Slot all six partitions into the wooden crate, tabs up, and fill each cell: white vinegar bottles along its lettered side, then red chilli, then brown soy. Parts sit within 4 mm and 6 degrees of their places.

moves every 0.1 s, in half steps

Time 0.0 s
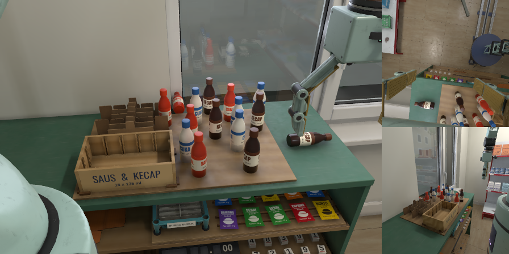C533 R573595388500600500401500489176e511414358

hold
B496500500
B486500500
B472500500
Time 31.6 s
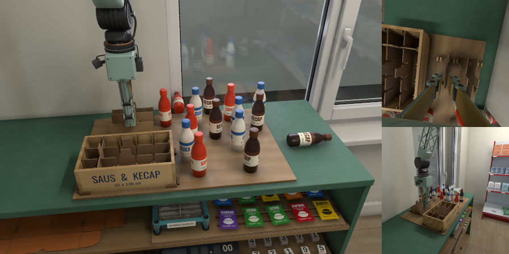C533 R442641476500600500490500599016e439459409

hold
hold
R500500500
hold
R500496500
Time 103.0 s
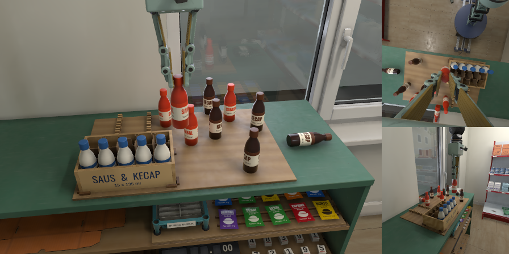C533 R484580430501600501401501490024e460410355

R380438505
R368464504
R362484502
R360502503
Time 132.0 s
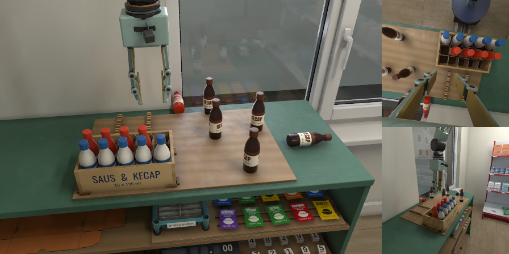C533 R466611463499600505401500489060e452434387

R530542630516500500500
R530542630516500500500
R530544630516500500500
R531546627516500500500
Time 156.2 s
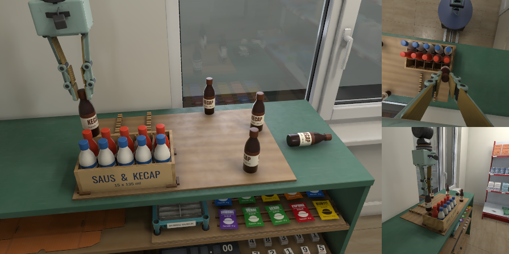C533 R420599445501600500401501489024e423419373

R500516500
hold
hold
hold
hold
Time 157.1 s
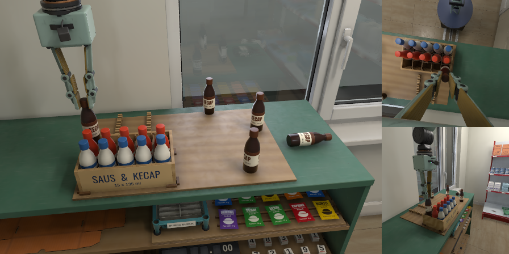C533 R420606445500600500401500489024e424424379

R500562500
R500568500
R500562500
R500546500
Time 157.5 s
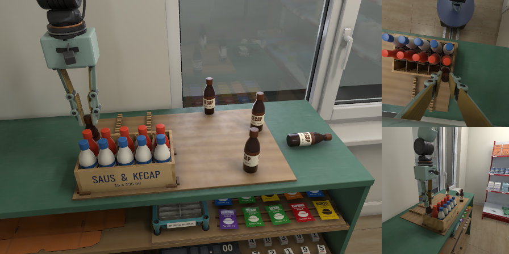C533 R420620445500600499401500489024e423432388

R500524500
hold
hold
hold
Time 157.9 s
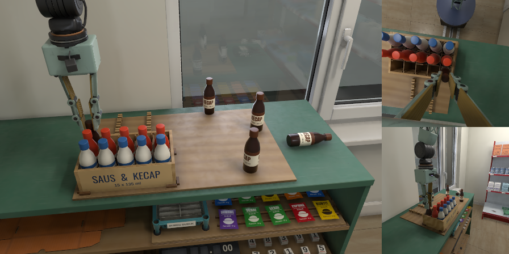C533 R420623445500600500401500489024e423434389

R500502500500500500510
R500502500500500500508
hold
hold
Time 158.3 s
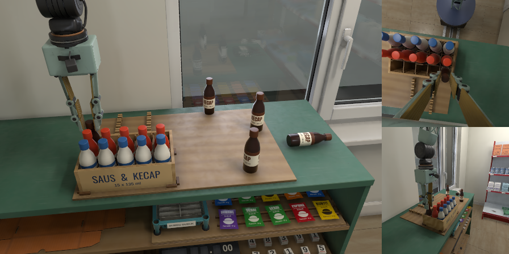C533 R420624445500600500401500489032e423434389

R500496500
R502478500
R506454499
R518422498
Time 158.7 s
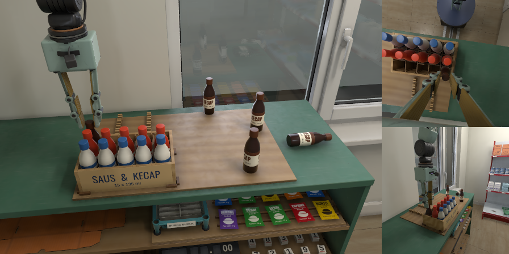C533 R420619445500600500401500489032e423431386

R534402496500500500510
R564410493
R592434492
R616464492
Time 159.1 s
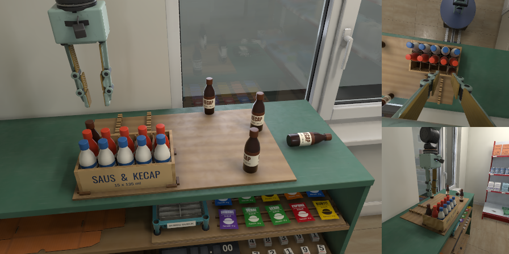C533 R432601443500600501401500489042e432420374

R628480489
R634490490
R634492490
R633490488
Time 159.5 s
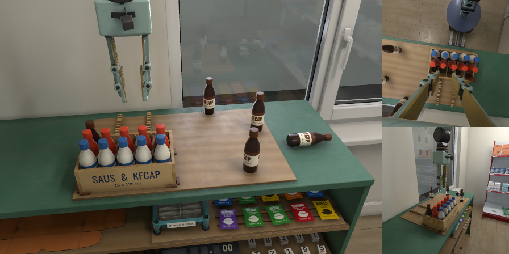C533 R459598441498600501401498489042e448418371

R633490488
R633492488
R633492488
R633494488
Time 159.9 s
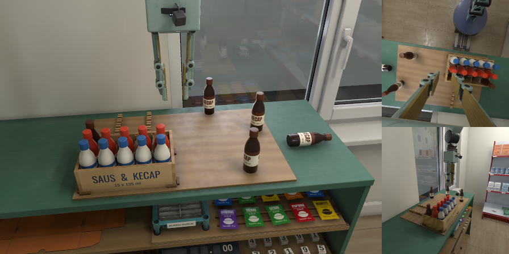C533 R487595439498600501401498489042e464419367

R635498488
R634506490
R634512490
R629528488
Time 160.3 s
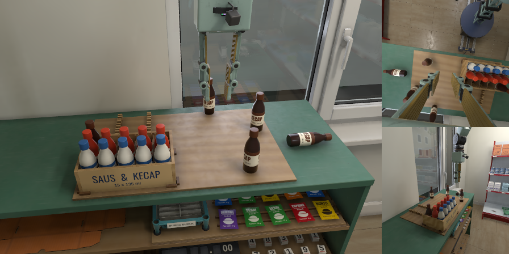C533 R515596436498600500401498489042e480423366

R622544489
R598568492
R570580493
R538576496
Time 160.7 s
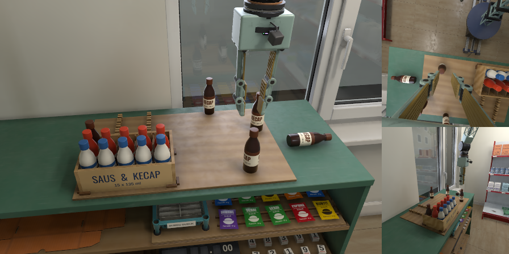C533 R535608434498600500401498489042e495434370

R516556498
R502530500
R498514500
hold
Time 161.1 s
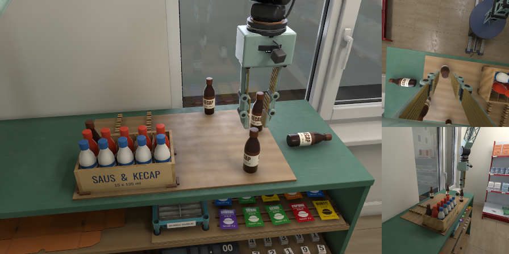C533 R538616434499600500401499489042e498438373

hold
hold
R500520500
R500538500
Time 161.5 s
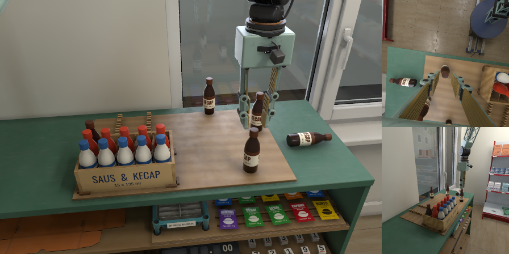C533 R537617434500600500401500489042e498439373

R500548500
R500538500500500500460
R500522500500500500460
R500508500500500500460
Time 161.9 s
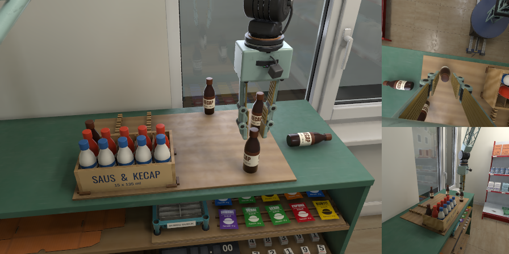C533 R538625434500600500401500489042e500444377

hold
R500498500500500500467
R500500500
R500496500
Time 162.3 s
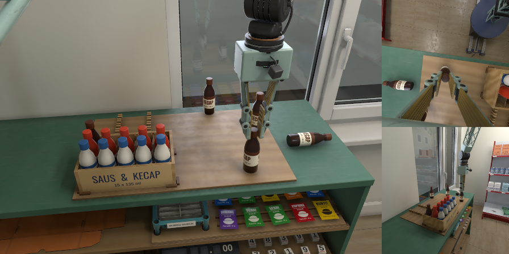C533 R537625434500600500401500489024e500444377

R500476500
R496448500
R478412502
R456388505
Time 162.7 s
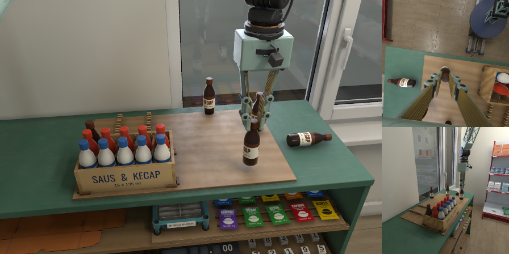C533 R536615434500600500401500489024e496437373

R426386508
R405400510
R385420514498500500500
R375430515
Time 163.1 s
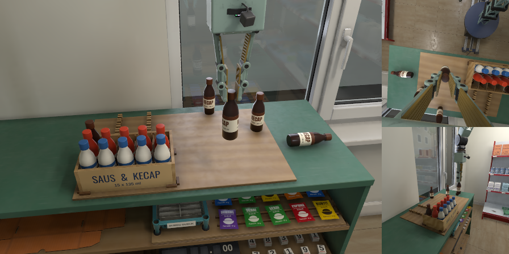C533 R517594436501600501401502490024e479422365

R369442514
R367450516
R363454516
R361456515
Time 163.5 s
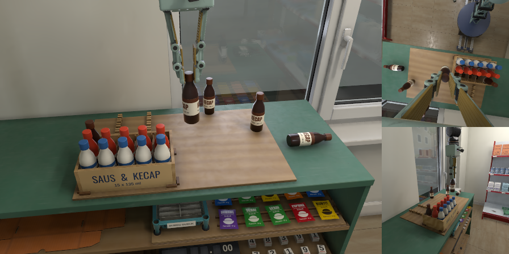C533 R489583439502600500401502490024e461414361

R361460515
R361466515
R359478515
R359494517
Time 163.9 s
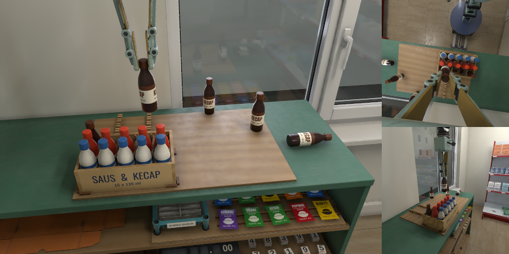C533 R460575443502600500401502490024e445409358

R365522516
R377552513
R409586510
R444602506
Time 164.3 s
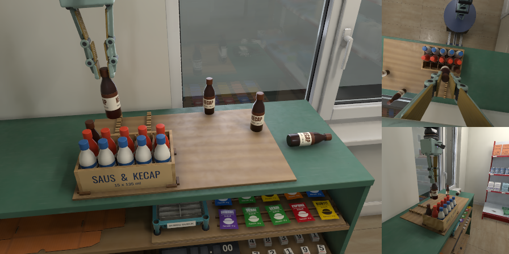C533 R436585446503600499401503489024e432414366

R474590505
R490562501
R498532498
R502516500
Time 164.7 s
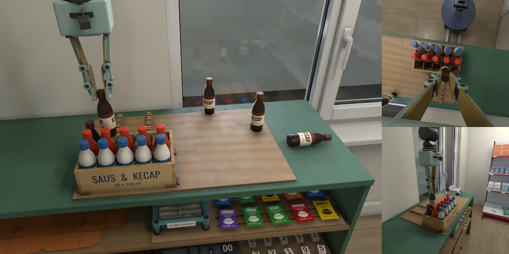C533 R432600446500600500401500489024e431421375

hold
hold
hold
hold
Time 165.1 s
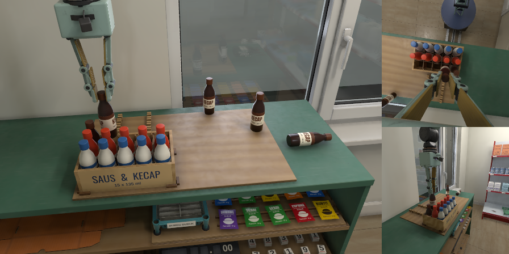C533 R432600446500600500401500489024e431421375

R500516500
R500534498
R500548500
R500554498
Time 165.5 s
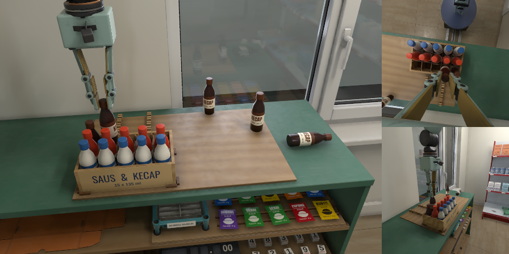C533 R432608446500600500401500489024e431424379

R500562500
R500568500
R500560500
R500548498
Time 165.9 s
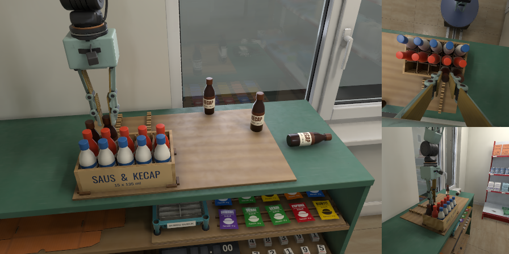C533 R432621446500600499401500489024e432433388

R500524498
R500508500
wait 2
R500500500
hold
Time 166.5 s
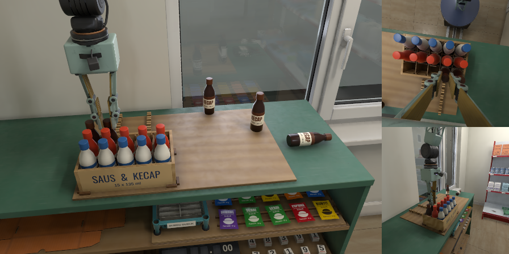C533 R432623446500600500401500489024e432435390

hold
hold
hold
hold
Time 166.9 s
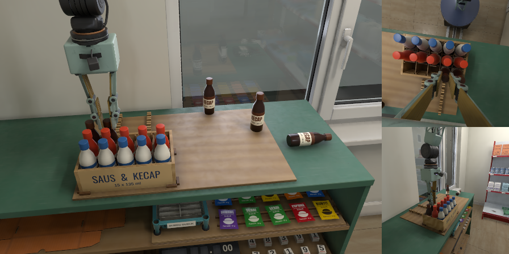C533 R432623446500600500401500489024e432435390

hold
hold
R500500500500500500510
R500500500500500500508
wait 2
R500496500
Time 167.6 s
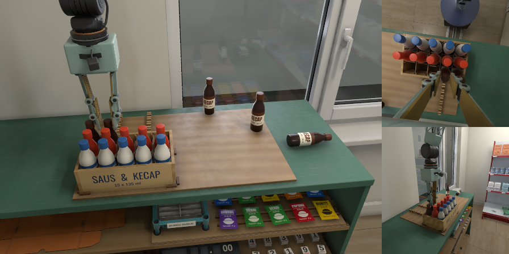C533 R432623446500600500401500489032e432435390

R500478502
R504454504
R516424514
R533410531500500502510
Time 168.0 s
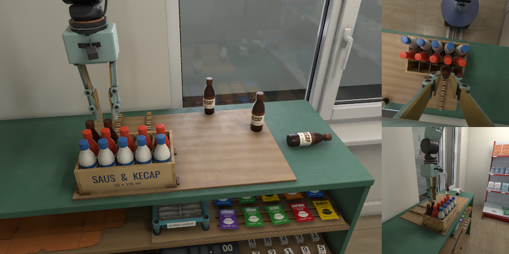C533 R434614447500600501401500489032e432429384

R556422552
R574448573
R587474585
R594486591
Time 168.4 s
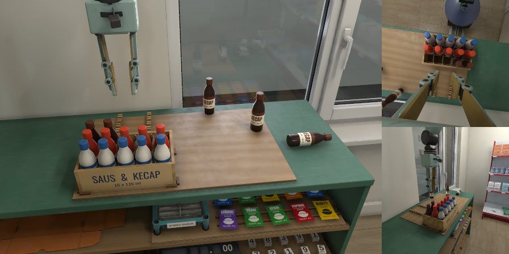C533 R448601461499600500401499489042e441428383

R598490592500500498500
R596492594
R596492594
R598492592
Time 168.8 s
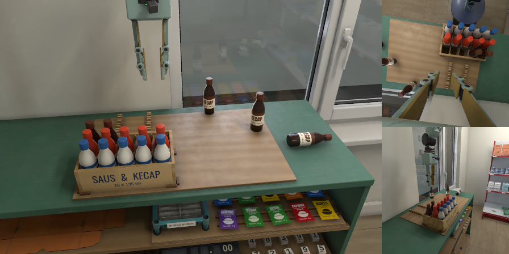C533 R468598480499600498401498489042e453439392

R598496592
R598498592
R596504594
R598510594
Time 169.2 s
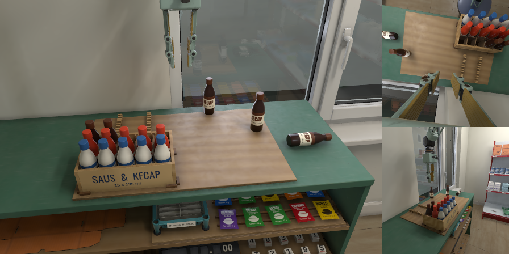C533 R488597499498600498401498489042e464454401

R596524592
R592540587
R572564571
R552576551
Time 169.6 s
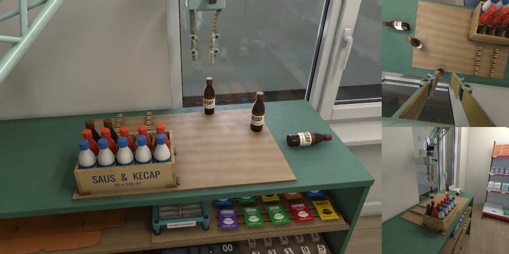C533 R507604516498600497401498489042e475478412

R529570529
R511552513
R502530504
R500514502
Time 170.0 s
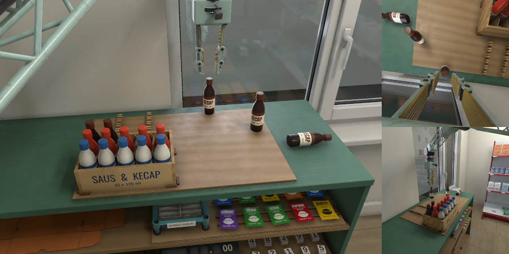C533 R510615520499600499401499489042e477488416

R500506500
hold
hold
R500520500
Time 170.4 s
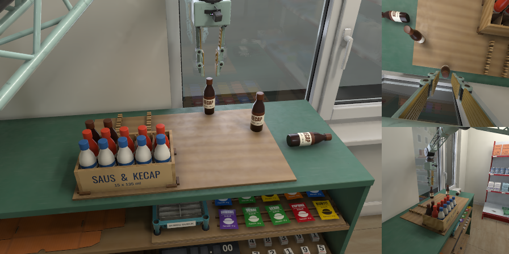C533 R510616520500600500401500489042e477487416

R500538498
R500548498
R500538500502500500460
R500520500502500500460
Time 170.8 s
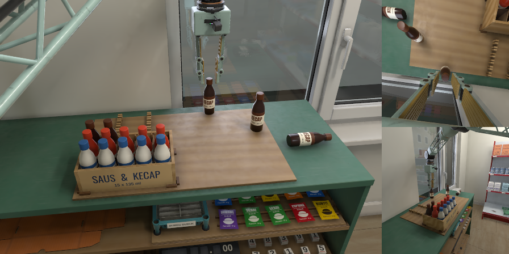C533 R510624519500600500401500489042e477491417

R500506500500500500460
R500498502500500500460
hold
hold
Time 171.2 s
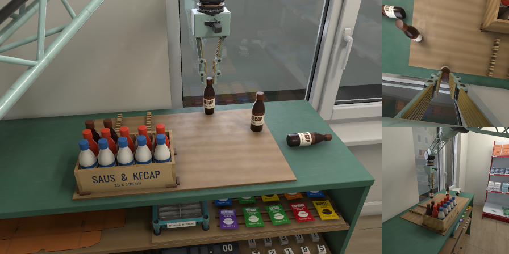C533 R510625520500600500401500489024e478492417

R500496498
R500478498
R498450496
R484418486
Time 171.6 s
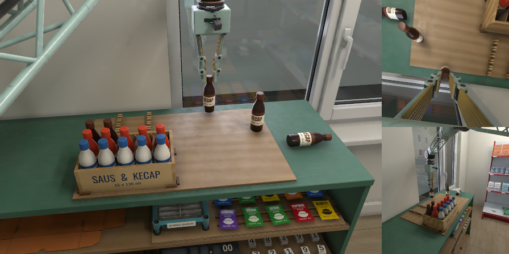C533 R510620519500600500401500489024e477488416

R468402465
R448408441
R432428425
R420448412496500500500
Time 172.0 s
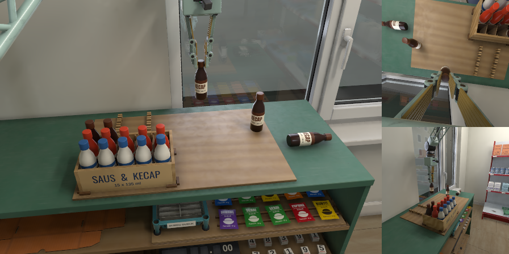C533 R500603508501600503401501489024e470464406

R416450404
R413450401
R411452401
R411454403
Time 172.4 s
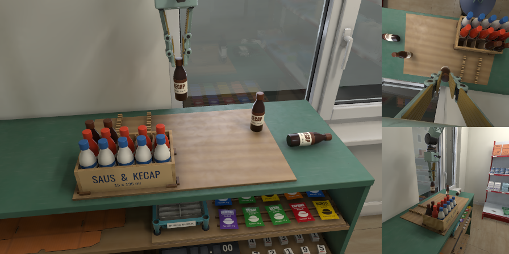C533 R482593488501600503401502490024e459440391

R411456403
R411460401
R411464399
R409476399
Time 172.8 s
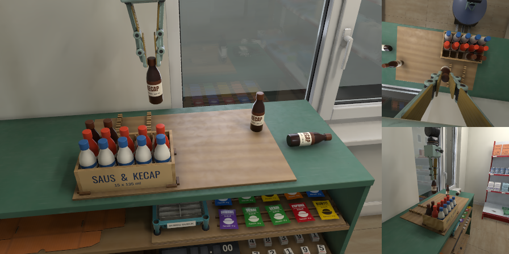C533 R463584467501600503401502490024e448423376

R409490399
R423520414
R441546434
R468560463
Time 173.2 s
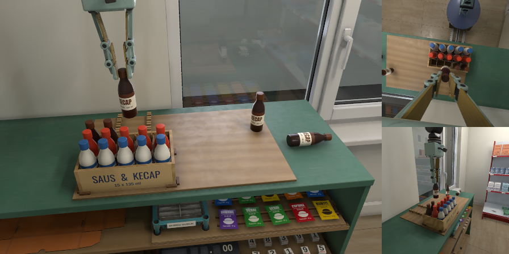C533 R447587449501600503401502490024e439415368

R486556485
R498536498
R500518502
hold
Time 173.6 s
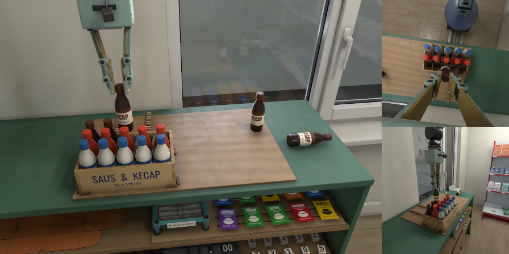C533 R445596447500600500401500489024e439419373

R500500500
hold
hold
R500516500
